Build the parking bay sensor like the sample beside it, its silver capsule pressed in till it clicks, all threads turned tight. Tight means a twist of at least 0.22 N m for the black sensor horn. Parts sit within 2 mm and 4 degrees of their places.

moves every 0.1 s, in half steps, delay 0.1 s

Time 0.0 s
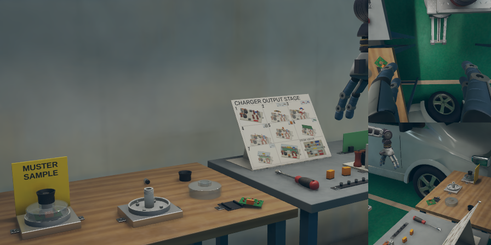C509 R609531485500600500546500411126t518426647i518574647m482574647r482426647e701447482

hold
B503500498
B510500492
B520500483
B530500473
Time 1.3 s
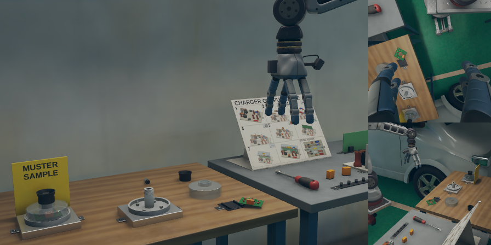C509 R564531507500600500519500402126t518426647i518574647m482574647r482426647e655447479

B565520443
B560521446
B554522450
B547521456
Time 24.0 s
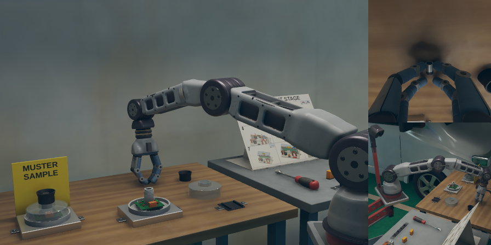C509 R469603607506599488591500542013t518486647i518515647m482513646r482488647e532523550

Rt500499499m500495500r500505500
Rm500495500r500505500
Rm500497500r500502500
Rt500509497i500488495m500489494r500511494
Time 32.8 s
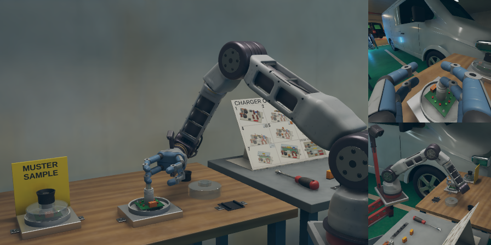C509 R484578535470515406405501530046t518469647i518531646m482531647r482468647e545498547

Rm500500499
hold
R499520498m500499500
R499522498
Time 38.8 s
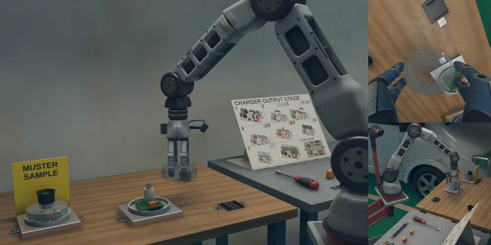C509 R496576554500600500502500400097t519442647i518555647m482556647r482442647e561461509

R424478419498404501500t500509501i500485501m500485501r500518501
R428496426498412501500t500507501i500487501m500488501r500515501
R451530449498440501500t500506501i500488501m500489501r500514501
R477556475498470501500
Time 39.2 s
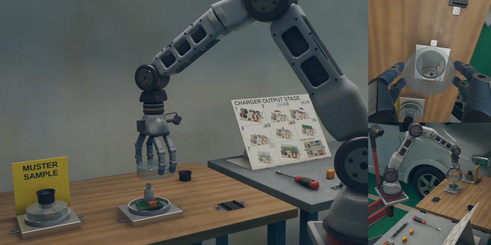C509 R480571538500600500564500423098t519442647i518556647m482556647r482442647e555463503

R494556495t500508501i500487501m500487501r500515502
R499540498500498500500t499509501i500485501m500486501r500518502
R501524502t499510501i500484501m500484501r500519501
R500516500t500511501i500482501m500482501r500521501
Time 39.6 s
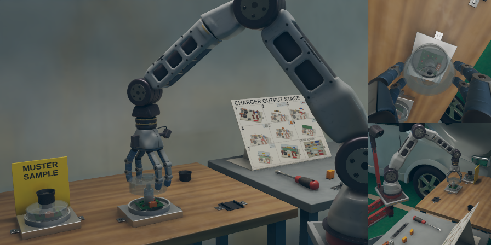C509 R476581535500600499574499433098t519442647i518556647m482556647r482441647e549466504

Rt500512501i500480501m500480501r500523501
hold
Rr500522501
hold
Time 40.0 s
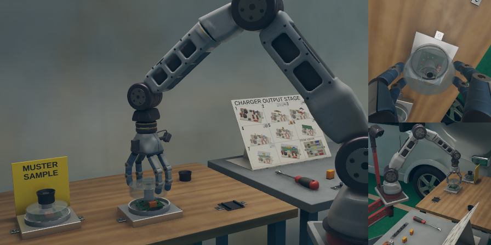C509 R476583535500600500574500432098t519442647i518556647m482556647r482442647e548467504

hold
R502500499
R503502498
R503504498503500500500
R500506500
R500508500
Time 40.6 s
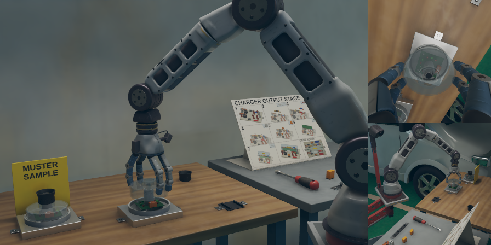C509 R477584534500600501574500432098t519442647i518556647m482556647r482442647e548467504

R500510500
R500510500
R500512500
R500512500
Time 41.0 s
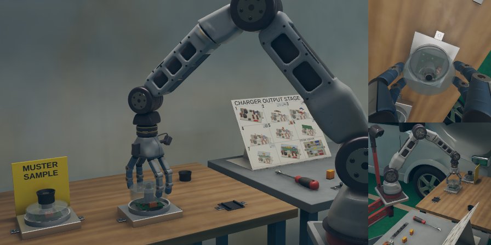C509 R477586535500600501574500432098t519442647i518556647m482556647r482442647e547467504

R500512500
R500512500
R500512500
R500512500
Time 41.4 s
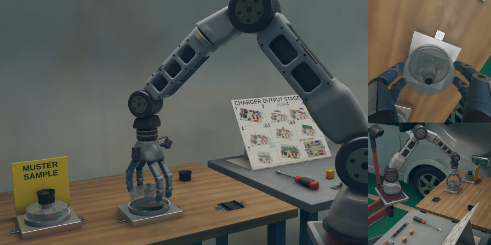C509 R477589535500600501574500432098t519442647i518556647m482556647r482442647e546468504

R500510500
R500510500
R500510500
R500512500
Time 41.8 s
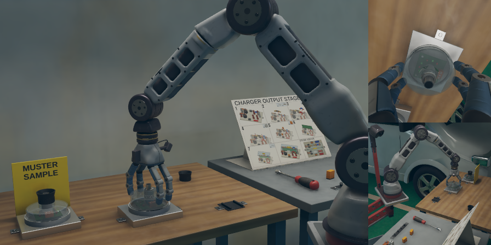C509 R477591535500600501574500432098t519442647i518556647m482556647r482442647e545469505

R500512500
R500510500
R500508500
hold
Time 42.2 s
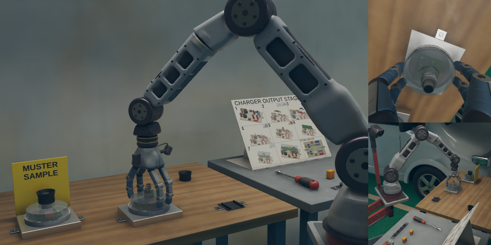C509 R477593535500600501574500432098t519442647i518556647m482556647r482442647e544470505

hold
Rt500509501i500485501m500485501r500517501
Rt500503501i500495501m500495501r500506501
Rt500499500i500501500m500501500r500499500
hold
Rt500499500i500501500m500501500r500499500
R501500502t500499500
R502482506t500497500i500503500m500503500r500497500
R505464516500502500500t500494500i500507500m500507500r500493500
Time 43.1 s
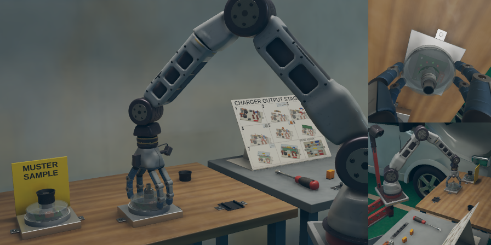C509 R477593535500600501574500432103t519439647i518558647m482558647r482439647e544470505

R514456547500506500500t500494500i500508500m500509500r500492500
R525464581500508500500t500496499m500506500r500496500
R532474605500510500500
R535484616500512500500
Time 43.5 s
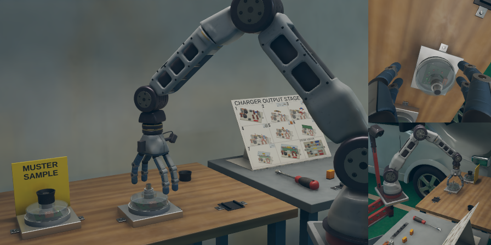C509 R481585547500600501571500429117t519433647i518566647m482567647r482432647e548468508

R536492620500516500500
R537496622500518500500
R537500622500524500500
R539504620500528500500
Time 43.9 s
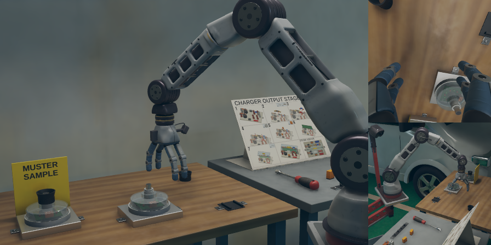C509 R488584571500600500562500422117t519433646i518566647m482567647r482433647e552471520

R536508620502534499500
R536512620502540499500
R536514617500542500500
R534516611501542502500
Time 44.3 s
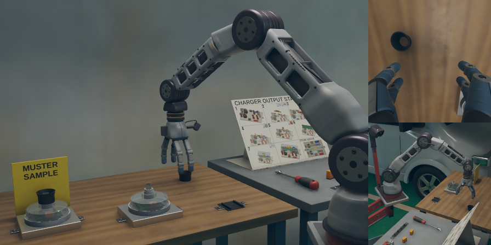C509 R496586596500600500540500408117t519433646i518566647m482567647r482433647e553478533

R528518593503536500500
R522520573502530499500
R515518548500520500500
R508518529500512500500
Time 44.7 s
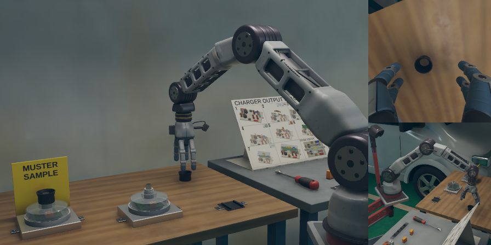C509 R502589615500600500516500401117t519433646i518566647m482567647r482433647e555487545

R504514512
R501514504
hold
hold
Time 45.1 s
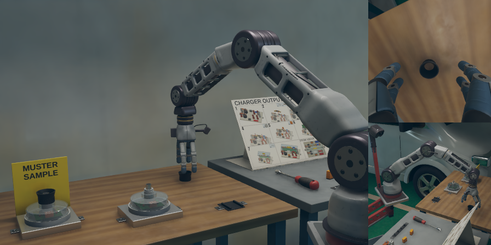C509 R503592617500600500513500401117t519433646i518566647m482567647r482433647e555490548

R499500498
hold
hold
hold
R496520501t500505500i500497500m500497500r500504500
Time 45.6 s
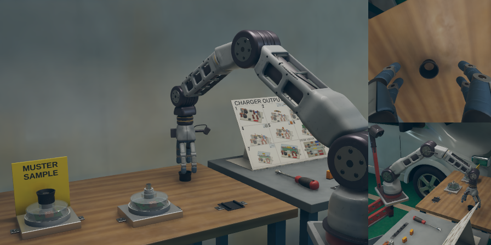C509 R503592617500600500513500401117t519433646i518566647m482567647r482433647e554490548

R493538500501500502500t500509500i500494500m500494500r500507500
R493544500t500511500i500491500m500491500r500510500
R497534500t500509500i500489500m500489500r500510500
R500526500t500506500i500489500m500489500r500511500
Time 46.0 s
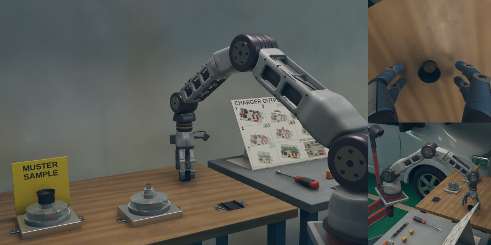C509 R502599617499600500513500401101t519443646i518559647m482560647r482441647e553493549

R500516500t500504500i500489500m500489500r500511500
Rt500504500i500489500m500489500r500512500
Rt500506500i500489500m500489500r500512500
Rt500507500i500489500m500489500r500512500
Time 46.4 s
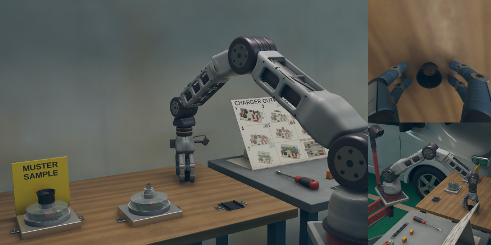C509 R502602617499600500513500401082t519449646i518546647m482547647r482454647e552494550

Rt500508500i500488500m500488500r500512500
Rt500508500i500489500m500489500r500510500
Rt500508500i500495500m500495500r500505500
Rt500509500i500496500m500496500r500503500
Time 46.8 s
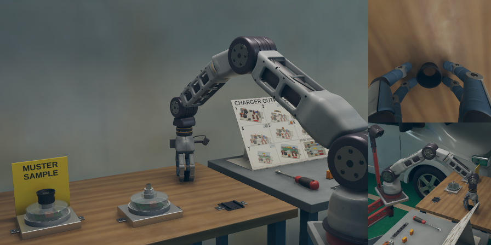C509 R502602617499600500513500401059t519458646i518533647m482534647r482467647e552494550

Rt500506500r500502500
Rt500507499i500487497m500486497r500513497
Rt499500500i500499500m500499500r500501500
Rt500502500i500498500m500498500r500502500
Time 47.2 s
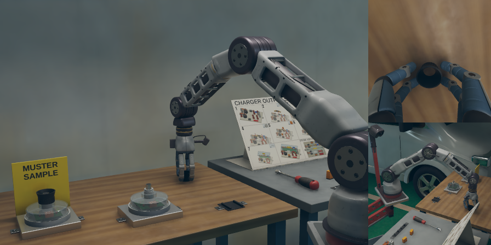C509 R502602617499600500513500401048t519466646i518530647m482530647r482470646e552494550

Rt500505501i500499501m500499501r500501501
Rt500509500i500494500m500493500r500506500
Rt500511500i500490500m500490500r500510500
Rt500511500i500495500m500495500r500510500
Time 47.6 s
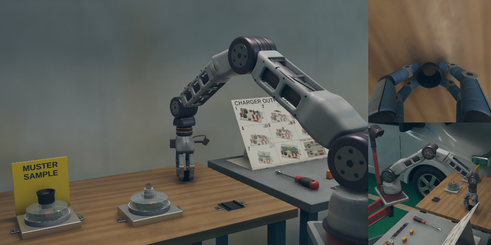C509 R502602617499600500513500401036t518473647i518524646m482524647r482476646e552494550

Rt500507500i500495500m500495500r500504500
Rt500505500i500499500m500496500r500499500
Rt500506497i500488496m500489496r500510496
Rt500513495i500479492m500480492r500521492
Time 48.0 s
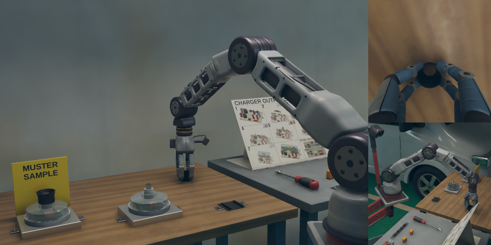C509 R502602617499600500513500401025t518480647i518521647m482520647r482480647e552494550

Rt500517493i500474489m500476489r500527489
Ri500476490r500524490
Rt500515494
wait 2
R499494498
R499474491500498500500
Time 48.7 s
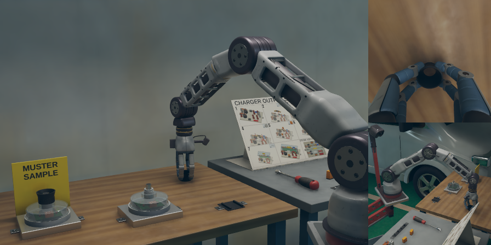C509 R502602617499600500513500401019t519483646i518518646m482517646r482483646e552494550

R493456473500492500500
R483448443500484500500
R475450414500476500500
R469450396500470500500
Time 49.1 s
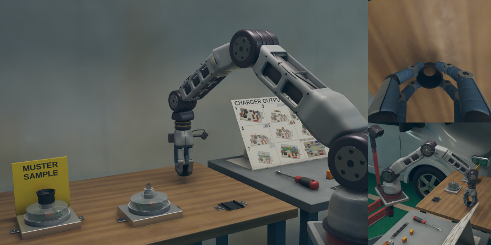C509 R500595611499600500518500402019t519483646i518518646m482517646r482483646e553488545

R467456388500468500500
R467460383499468498500
R467462383499466498500
R464464383500466500500
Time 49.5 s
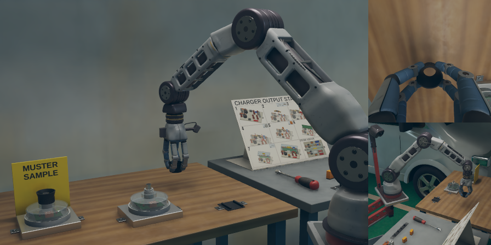C509 R493585589499600501540501408019t519483646i518518646m482517646r482483646e553476530

R465468382498466501500
R464474380497466500500
R464478380499466498500
R464482380500466500500
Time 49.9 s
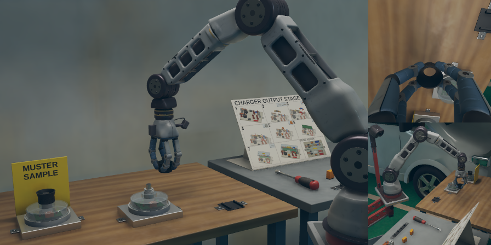C509 R487579567499600501559501419019t519483646i518518646m482517646r482483646e553468516

R467484390498468501500
R473492408498474501500
R479498431499480498500
R487506455499486498500
